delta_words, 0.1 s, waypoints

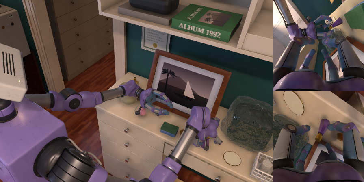R 398 983 813, 39 87 31, -62 0 78, 85, tips 0 -52 182, 57 0 179, 0 53 180, -57 0 178. L 184 904 936, 77 1 -64, -9 99 -9, 40, tips 0 30 179, 29 0 179, 0 -29 179, -29 0 179. Camera 1937, 1 64 77, 100 -1 0

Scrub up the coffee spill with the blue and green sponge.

R up 1 near 1 tipaway 0 close 17t500512502i501500500m500492501r500500500 L right 0 close 1t500500500i500500500m500500500r500500500
